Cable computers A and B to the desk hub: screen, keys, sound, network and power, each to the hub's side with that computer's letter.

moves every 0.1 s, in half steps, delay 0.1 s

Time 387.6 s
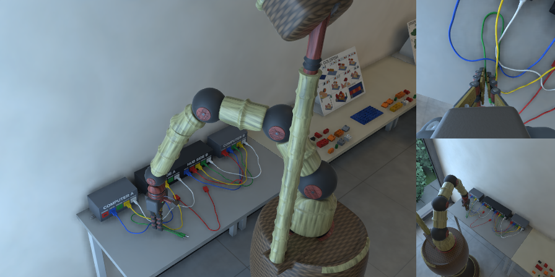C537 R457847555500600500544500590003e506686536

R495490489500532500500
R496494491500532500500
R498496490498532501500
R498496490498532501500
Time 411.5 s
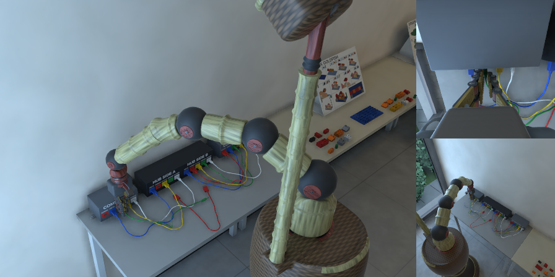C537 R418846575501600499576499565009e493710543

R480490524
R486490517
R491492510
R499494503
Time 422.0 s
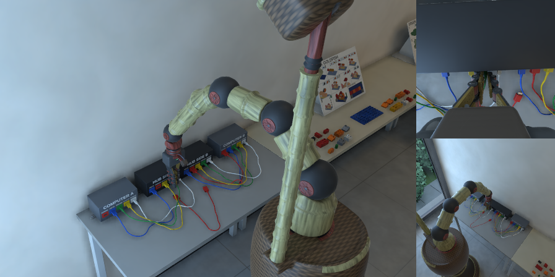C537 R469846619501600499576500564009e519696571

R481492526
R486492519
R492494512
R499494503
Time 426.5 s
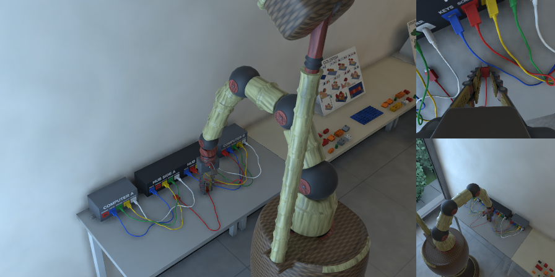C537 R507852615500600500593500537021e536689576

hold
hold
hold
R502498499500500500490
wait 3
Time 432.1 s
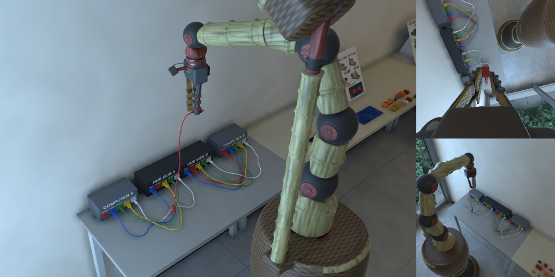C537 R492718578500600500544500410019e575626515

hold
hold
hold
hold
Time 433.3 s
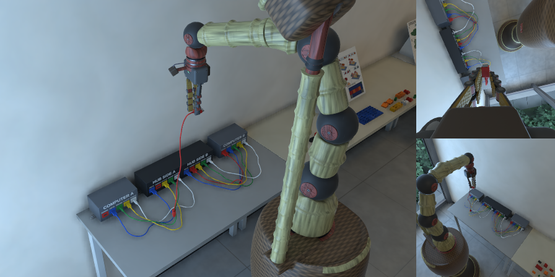C537 R492718578500600500544500410019e575626515

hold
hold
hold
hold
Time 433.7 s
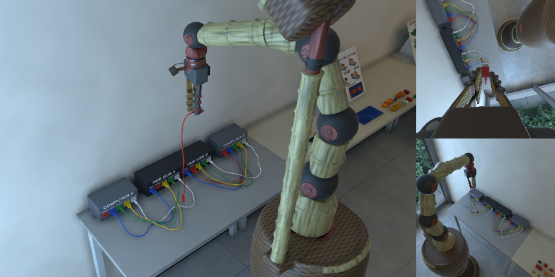C537 R492718578500600500544500410019e575626515

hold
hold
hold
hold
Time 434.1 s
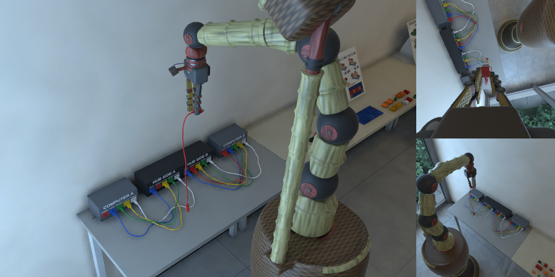C537 R492718578500600500544500410019e575626515

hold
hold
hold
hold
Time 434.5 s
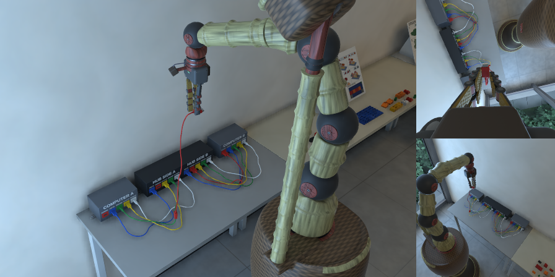C537 R492718578500600500544500410019e575626515

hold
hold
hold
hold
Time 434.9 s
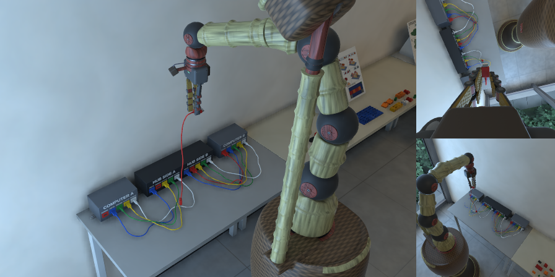C537 R492718578500600500544500410019e575626515

R490498482500502500500
R477498467500504500500
R467496455500504500500
R467496455498504501500
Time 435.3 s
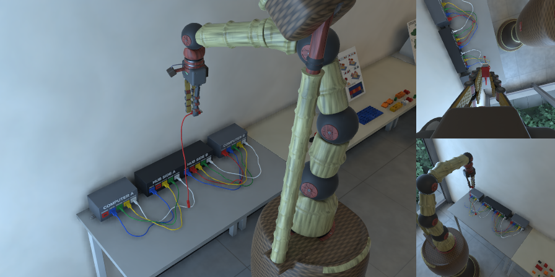C537 R490718575500600500543500410019e574626515

R467496455498504501500
R467498455499504503500
R455496441499504503500
R441496425499504503500
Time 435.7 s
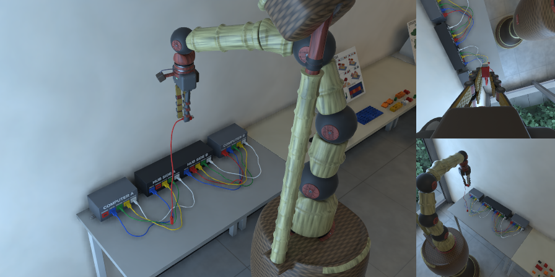C537 R483718566501600500540500408019e572626514

R432496414498504501500
R431498412498504501500
R434504413498504501500
R435508417499504503500
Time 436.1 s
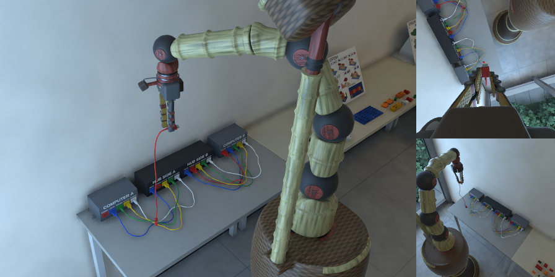C537 R469718550501600500538500407019e566627513

R448516431499506503500
R461522447
R468528457498504501500
R469532459498504501500
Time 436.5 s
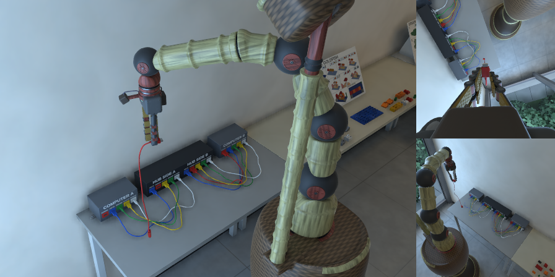C537 R459721537501600501535500406019e558629511

R468536457499504503500
R476540460499504503500
R514544483
R552544508
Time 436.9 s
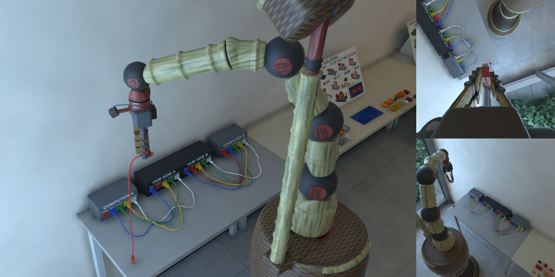C537 R451729527500600500532500405019e552631510

R554528518
hold
hold
hold
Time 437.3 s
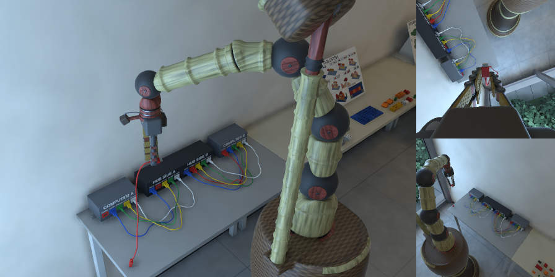C537 R459735529499600499532500405019e557630510

hold
R505496498
hold
R511492500
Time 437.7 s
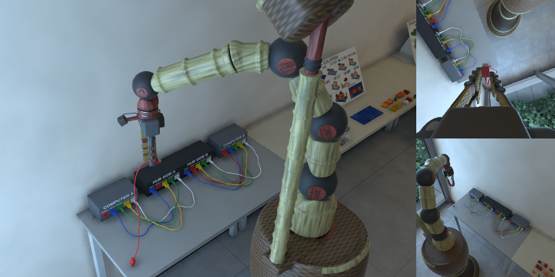C537 R457736529500600500532500405019e556631510

R509494500
hold
hold
R502496499
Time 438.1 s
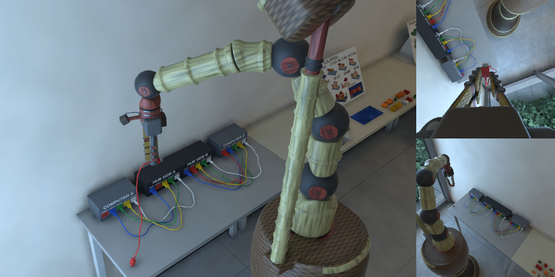C537 R459735529500600500532500405019e557630510

hold
R512502501
R542526512500496500500
R574552524500490500500
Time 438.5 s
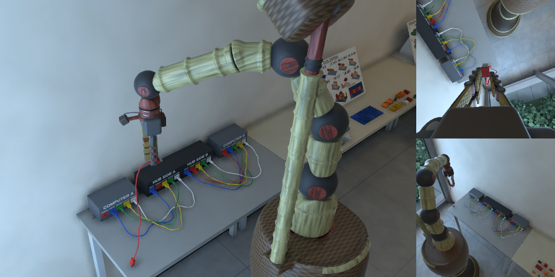C537 R459736529500600500532500405019e557630510

R589566533500484500500
R587570534500476500500
R576570534502468499500
R565568533502464499500
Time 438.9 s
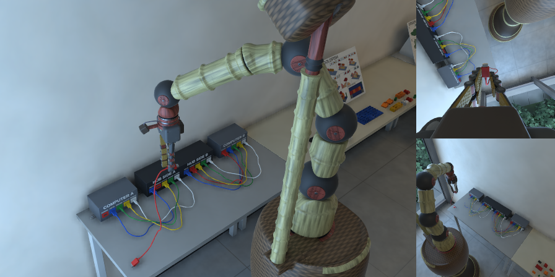C537 R474748535500600499541499409019e564630510

R553558531502462499500
R547550532502460499500
R541544530502460499500
R537540530502460499500
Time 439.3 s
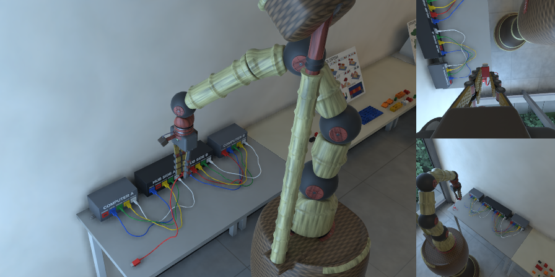C537 R485761541500600500564500423019e566631512

R529536531502460499500
R524532531500460500500
R522532530500460500500
R522532530500460500500
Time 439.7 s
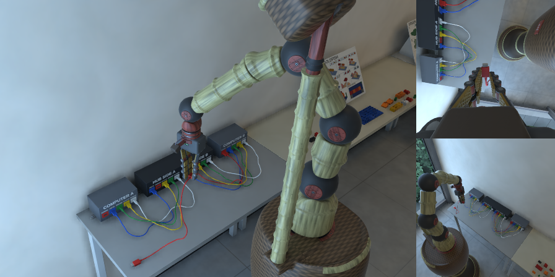C537 R491769548500600500583500444019e564632515

R520530531502460499500
R515528530502460499500
R511528530503460501500
R509528531501460502500
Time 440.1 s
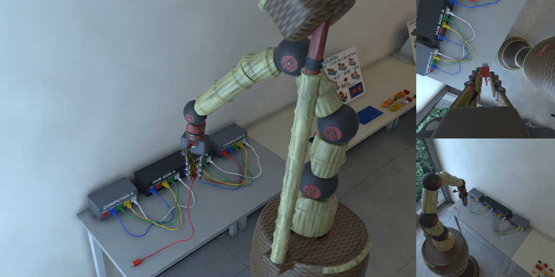C537 R494776554501600500595499469019e561634518

R509528531500460500500
R507528532500460500500
R505530531502460499500
R501528532503460501500
